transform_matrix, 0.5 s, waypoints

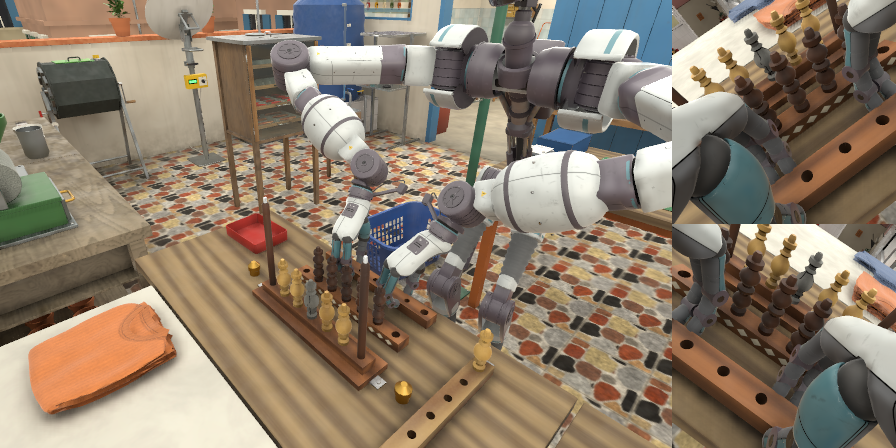R 596 -137 36, -1 9 -100, 100 6 0, 30, tips 23 32 153, 33 85 155, 8 81 153. L 615 21 35, -2 -8 -100, -96 27 0, 30, tips 23 -32 153, 34 -84 154, 9 -80 153. Base. Camera 1247 396 623, -65 -59 -49, -67 74 0
right matrix: -0.058 0.998 -0.005 0.596 0.994 0.059 0.087 -0.137 0.087 0.000 -0.996 0.036; gripper: 0.030; thumb: 0.023 0.032 0.153; index: 0.033 0.085 0.155; middle: 0.008 0.081 0.153
left matrix: -0.269 -0.963 -0.018 0.615 -0.960 0.269 -0.081 0.021 0.083 -0.004 -0.997 0.035; gripper: 0.030; thumb: 0.023 -0.032 0.153; index: 0.034 -0.084 0.154; middle: 0.009 -0.080 0.153
base: 0.000 0.000 0.000

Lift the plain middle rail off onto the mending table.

right matrix: -0.074 0.997 -0.005 0.597 0.994 0.074 0.087 -0.138 0.087 0.002 -0.996 0.031; gripper: 0.015; thumb: 0.016 0.064 0.141; index: 0.032 0.067 0.150; middle: 0.008 0.067 0.148
left matrix: -0.282 -0.959 -0.018 0.615 -0.956 0.283 -0.080 0.021 0.081 -0.005 -0.997 0.030; gripper: 0.015; thumb: 0.017 -0.068 0.140; index: 0.032 -0.067 0.149; middle: 0.008 -0.065 0.147
